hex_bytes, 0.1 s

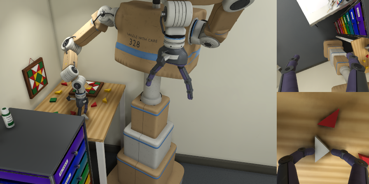R -314 832 1044, 0 100 0, 14 0 99, 39, tips 0 -28 130, 0 28 130. L 108 360 604, 0 100 0, -86 0 51, 126, tips 0 75 146, 0 -74 147. Base. Camera 840, 1 53 85, 100 -3 0

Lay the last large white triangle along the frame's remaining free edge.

800800800800800800C7D8008008008007D8800800800800800800800000800800800800800800800800800
